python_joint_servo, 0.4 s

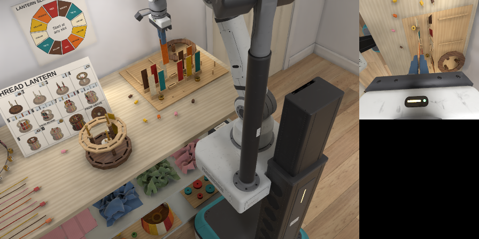R joints -5 21 94 0 66 -83, 588 46 296, 0 0 -100, 100 -3 0, 4. Torso joints 505. Base. Camera -519 619 1092, 61 -33 -72, -56 -83 -9
arm.servo_j([-0.090, 0.360, 1.632, -0.006, 1.147, -1.445])
arm.gripper.move(0.004)
torso.move(0.505)
base.move(0.000, 0.000, 0.000)

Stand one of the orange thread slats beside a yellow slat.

arm.servo_j([-0.265, 0.285, 1.654, -0.001, 1.201, -0.871])
arm.gripper.move(0.000)
